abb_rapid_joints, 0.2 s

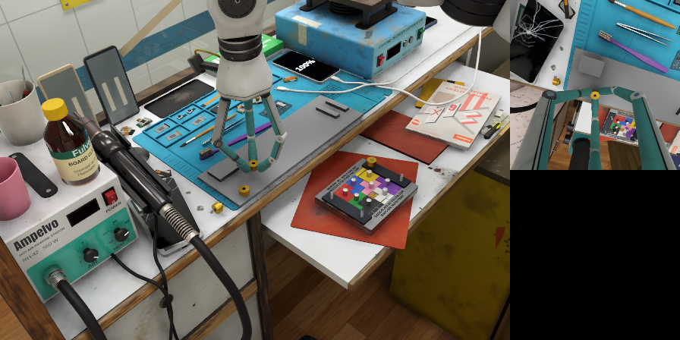R joints 131 5 -94 58 -75 96 -24, 707 95 820, 0 0 -100, -23 -97 0, 13, tips 0 -13 199, 12 6 199, -11 6 199. Torso joints 77. Base. Camera 235 498 1339, 57 -49 -65, -70 -71 -8
MoveAbsJ [131.5,5.3,-94.4,57.7,-74.8,96.4,-24.2], vmax, fine, tool0;
g_MoveTo 12.6;
Set_thumb [0.0,-12.6,198.9];
Set_index [11.7,6.1,199.1];
Set_middle [-10.7,6.3,199.3];
Set_torso [76.9];
Set_base [0.0,0.0,0.0];

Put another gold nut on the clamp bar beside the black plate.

MoveAbsJ [133.0,9.3,-93.5,65.6,-73.8,96.7,-38.2], vmax, fine, tool0;
g_MoveTo 0.0;
Set_thumb [0.0,-4.4,196.3];
Set_index [0.7,0.1,195.0];
Set_middle [0.5,-0.1,195.0];
Set_torso [75.9];
Set_base [0.1,-0.1,0.0];
